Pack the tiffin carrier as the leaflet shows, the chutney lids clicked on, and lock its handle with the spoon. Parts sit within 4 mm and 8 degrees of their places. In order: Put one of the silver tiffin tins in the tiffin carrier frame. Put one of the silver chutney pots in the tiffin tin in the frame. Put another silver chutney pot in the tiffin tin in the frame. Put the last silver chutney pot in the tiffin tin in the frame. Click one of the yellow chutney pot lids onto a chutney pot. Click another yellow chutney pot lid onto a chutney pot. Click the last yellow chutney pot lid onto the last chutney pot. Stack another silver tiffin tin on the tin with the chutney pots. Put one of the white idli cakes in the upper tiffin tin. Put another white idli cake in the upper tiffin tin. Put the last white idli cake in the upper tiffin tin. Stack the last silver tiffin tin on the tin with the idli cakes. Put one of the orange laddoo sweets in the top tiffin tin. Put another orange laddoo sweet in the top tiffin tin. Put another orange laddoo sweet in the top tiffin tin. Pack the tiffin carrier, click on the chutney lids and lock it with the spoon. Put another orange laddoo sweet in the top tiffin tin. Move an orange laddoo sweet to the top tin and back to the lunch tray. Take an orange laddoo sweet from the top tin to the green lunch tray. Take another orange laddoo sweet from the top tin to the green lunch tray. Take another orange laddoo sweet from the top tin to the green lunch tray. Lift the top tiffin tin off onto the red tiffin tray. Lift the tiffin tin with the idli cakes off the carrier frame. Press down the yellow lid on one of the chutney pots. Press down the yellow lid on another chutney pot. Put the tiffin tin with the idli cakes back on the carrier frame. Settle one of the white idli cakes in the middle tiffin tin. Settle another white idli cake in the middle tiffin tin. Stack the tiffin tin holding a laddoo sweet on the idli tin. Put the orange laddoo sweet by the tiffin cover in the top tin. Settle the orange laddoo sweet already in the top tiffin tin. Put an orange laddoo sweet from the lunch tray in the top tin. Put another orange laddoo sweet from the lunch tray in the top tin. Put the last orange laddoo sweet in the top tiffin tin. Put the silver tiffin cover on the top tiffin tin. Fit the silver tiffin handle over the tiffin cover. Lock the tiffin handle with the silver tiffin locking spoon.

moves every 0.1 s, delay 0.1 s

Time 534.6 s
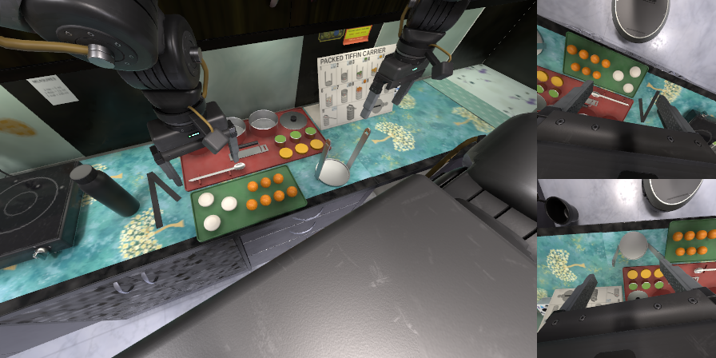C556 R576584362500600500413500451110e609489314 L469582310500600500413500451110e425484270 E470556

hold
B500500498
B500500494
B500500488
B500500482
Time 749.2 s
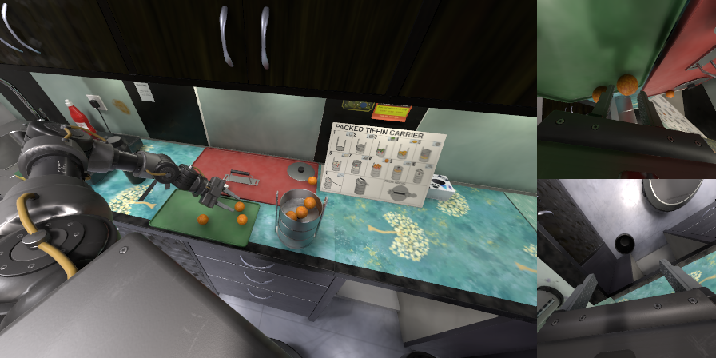C544 R651586222500600500416500554110e623492170 L466654372574567497537462585042e383563337 E533544

L510475476499521510500
L517473471499526513500
L521472468499529516500e532478528
L522473468500529516500
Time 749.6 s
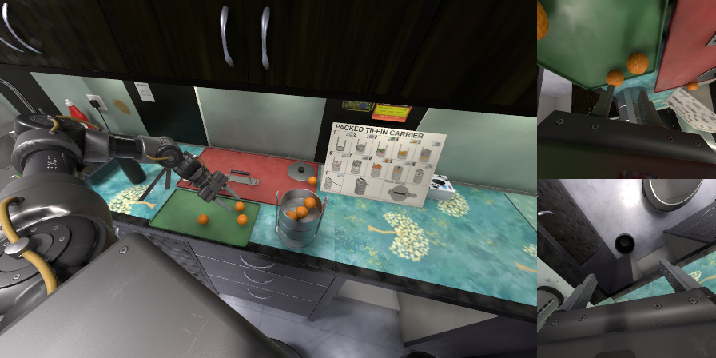C544 R651586222500600500416500554110e623492170 L469645364564574480560468573042e385559339 E533544

L523473470501529517500
L523473471502529517500
L525472473503529516500
L528472474505529515500
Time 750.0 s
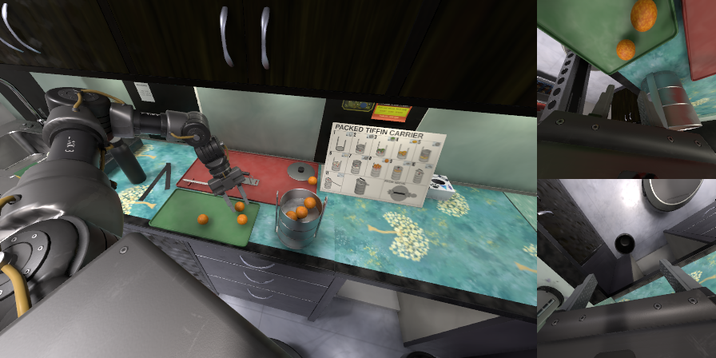C544 R651586222500600500416500554110e623492170 L477635352535586463588483545042e402549351 E533544

L532470474507529514500
L537470476509529511500e577461514
L542472478510528506500e572463507
L548475482511528502500e572467501
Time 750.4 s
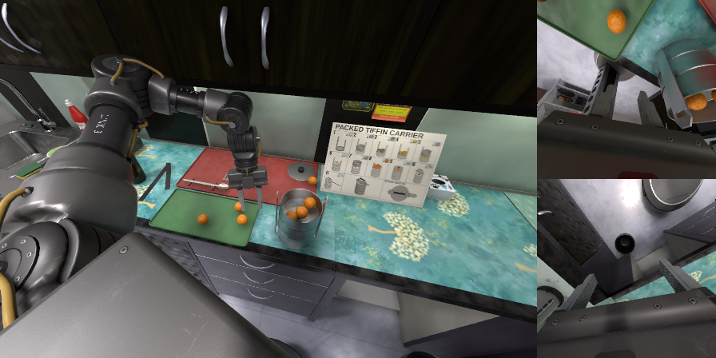C544 R651586222500600500416500554110e623492170 L489624343505593463600498508042e428536359 E533544

L552481487511527499500e569474496
L555488497511527497500e568478491
L556495508511528496500
L554501519511529495500
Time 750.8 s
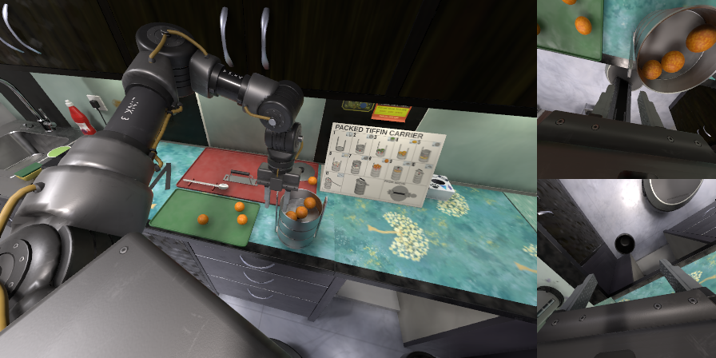C544 R651587222500600500416500554110e623492171 L508616338493597478596500471042e455525358 E533544

L550507528511530493500
L542510532510527493500
L534511532508523493500
L523509525505516494500
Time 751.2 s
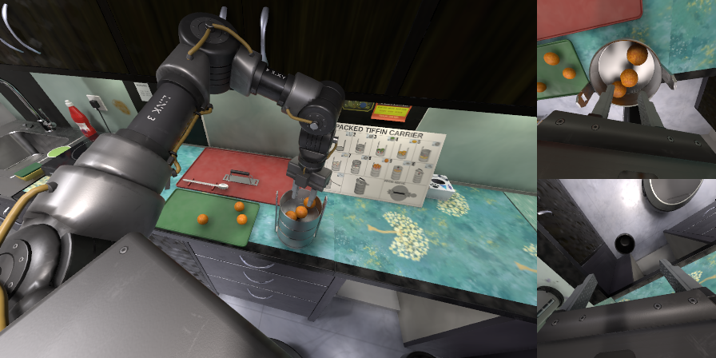C544 R651587222500600500416500554110e623492171 L527617347495600494578500437042e474523354 E533544

L514507517503510496500
L506504509502505498500
hold
L500500501
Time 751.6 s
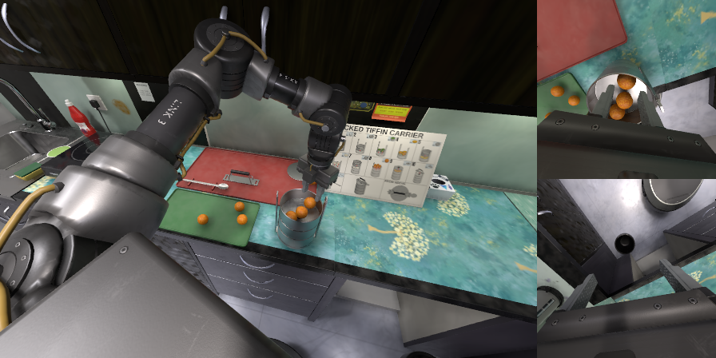C544 R651586222500600500416500554110e623492170 L534620354500600499566500425042e478525353 E533544

hold
hold
L499500500500500500505
hold
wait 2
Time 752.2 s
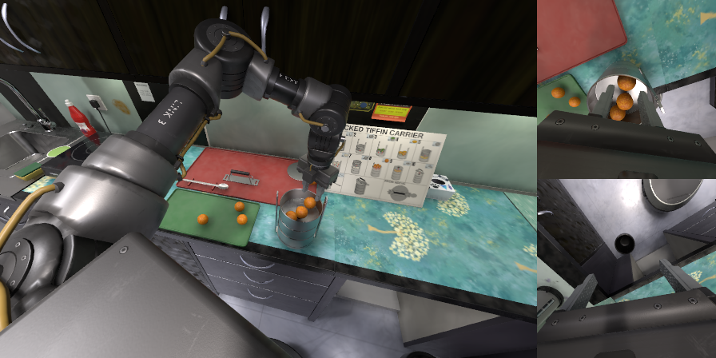C544 R651586222500600500416500554110e623492170 L534620354500600500566500425047e478525353 E533544

L500500500
L500502500500501500500
L500504501500503500500
L500507501500505500500
L499509501500506500500
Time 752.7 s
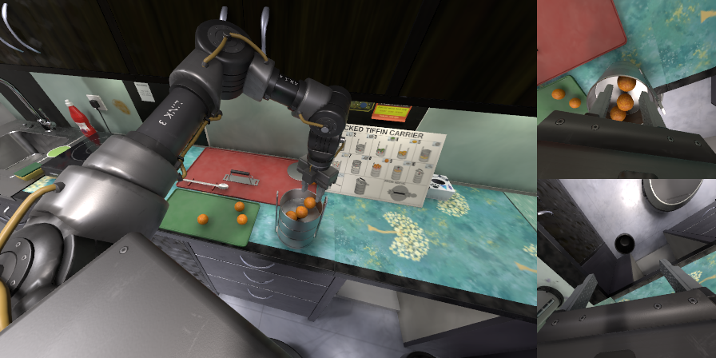C544 R651586222500600500416500554110e623492170 L534621354500600500564500423047e478525353 E533544

L499511500
L500511500e502504501
L500512500
L501512500
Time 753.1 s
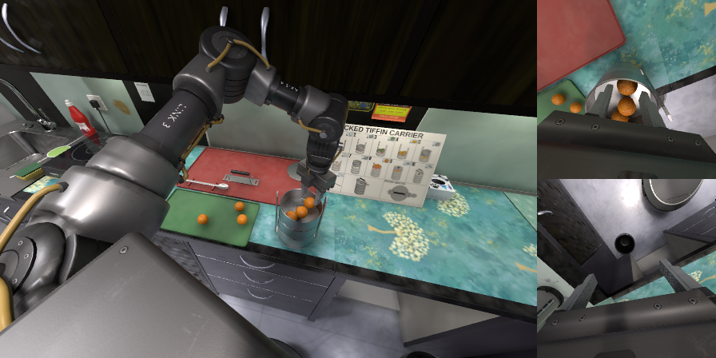C544 R651587222500600500416500554110e623492170 L534625354500600500561500421047e479527353 E533544

L500512500
L500511500
L500509500
L500506500
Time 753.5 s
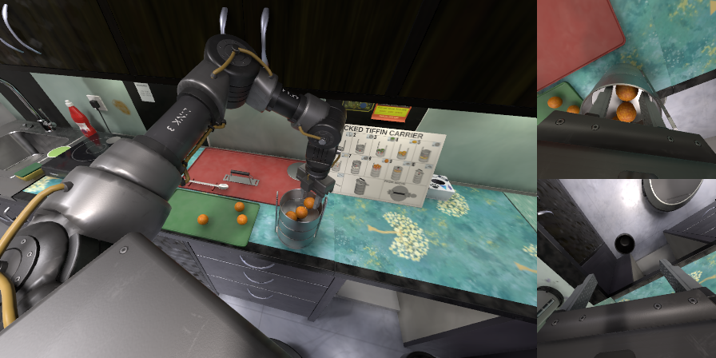C544 R651587222500600500416500554110e623492170 L534630354500600500561500421047e480530354 E533544

L500503500
hold
hold
L500500500500500500487
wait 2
